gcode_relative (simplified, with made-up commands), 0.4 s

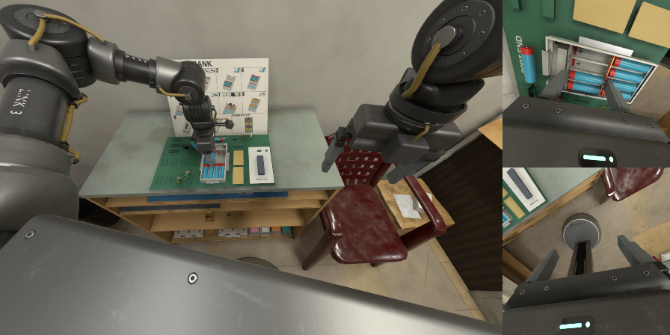R 337 -146 1171, 0 0 -100, 0 -100 0, 110. L 503 255 923, 0 0 -100, -97 -25 0, 71. Base. Camera 121 15 1430, 57 12 -81, 21 -98 0

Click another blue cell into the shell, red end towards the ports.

T2 G91 G1 X11.7 Y4.2 Z-1.7
